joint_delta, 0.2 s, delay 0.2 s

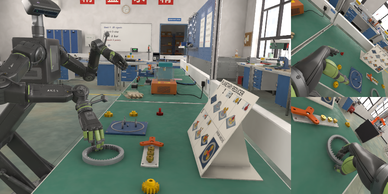R joints -15 67 2 111 24 -80 84, 378 -529 16, 3 -5 -100, 49 -87 6, 29, tips 14 25 124, 23 69 126, 7 70 125, -10 40 66, -22 39 60. L joints 45 38 -22 133 52 -88 115, 462 98 302, 25 -86 -44, -85 -41 33, 96, tips 15 12 123, 21 -106 124, 4 -106 125, -13 -107 122, -28 -104 102. Torso joints 403. Base. Camera 479 -1445 399, 10 98 -20, 100 -10 2

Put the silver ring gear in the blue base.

R500498497497497503500490t501504500i500493500m500495500r500500499l500500500 L501499499499500500500500
